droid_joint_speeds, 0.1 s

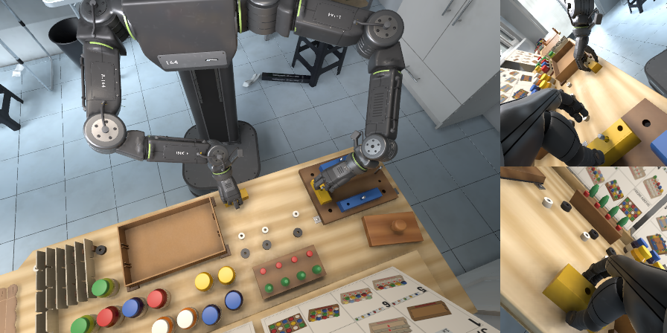R joints 72 7 -116 93 27 -62 96, 449 85 -26, 0 0 -100, 94 33 0, 35, tips 13 15 105, 20 62 106, 5 62 106, -8 34 56, -18 33 50. L joints 87 74 -113 85 133 -54 -86, 459 381 75, 0 1 -100, -25 97 1, 50, tips 13 -8 105, 20 -71 105, 5 -70 106, -8 -34 55, -18 -33 50. Torso joints 675. Base. Camera 759 122 845, -44 3 -90, 8 100 -1

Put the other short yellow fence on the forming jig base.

[0.00, 0.00, 0.00, 0.00, 0.00, 0.00, 0.00, 0.78, 0.009, 0.048, -0.021, 0.000, -0.020, -0.010, 0.000, -0.020, -0.011, 0.000, 0.000, 0.000, 0.000, 0.000, 0.000, 0.00, 0.00, 0.00, 0.00, 0.00, 0.00, 0.00, 0.37, 0.000, 0.000, 0.000, 0.000, 0.000, 0.000, 0.000, 0.000, 0.000, 0.000, 0.000, 0.000, 0.000, 0.000, 0.000, 0.000, 0.000, 0.000, 0.00]
